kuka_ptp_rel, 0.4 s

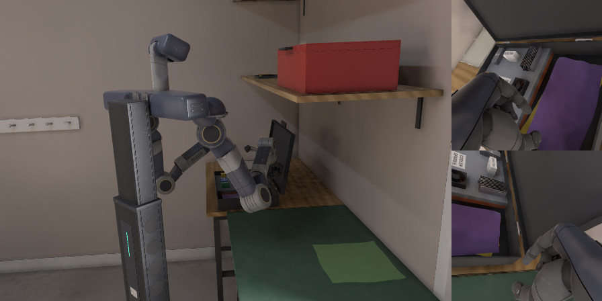R joints 41 33 -59 100 28 -77 11, 519 -129 160, -2 7 -100, 96 29 0, 15, tips 15 25 124, 15 67 126, 6 44 74, -10 40 66, -22 39 59. L joints -24 15 -2 107 -18 -89 30, 471 74 159, 1 -4 -100, -99 -14 -1, 15, tips 15 -26 125, 16 -68 126, 6 -43 74, -10 -41 66, -21 -39 60. Torso joints 664. Base. Camera -740 -1109 721, 68 69 -25, 70 -71 -4

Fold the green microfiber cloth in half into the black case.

R: PTP_REL {A1 -0.15, A2 0.00, A3 -0.06, A4 0.06, A5 -0.17, A6 -0.06, A7 0.19}
R: GRIP(14.9)
L: PTP_REL {A1 0.14, A2 -0.01, A3 0.11, A4 0.01, A5 0.16, A6 0.08, A7 -0.18}
L: GRIP(15.1)
SET_base({forward -9.9, left -33.1, turn_left -9.62})
